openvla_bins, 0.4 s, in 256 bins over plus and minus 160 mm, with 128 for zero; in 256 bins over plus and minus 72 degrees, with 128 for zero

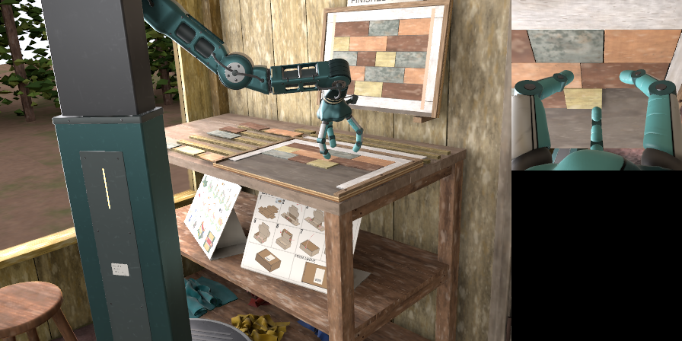R 241 -65 1497, 18 91 37, 19 34 -92, 80, tips 0 -48 152, 42 24 152, -42 24 153. Base. Camera 452, -8 -95 -29

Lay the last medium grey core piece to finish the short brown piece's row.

107 116 176 122 93 112 139 128 128 128 128 128 128 128 128 128 128 128 128
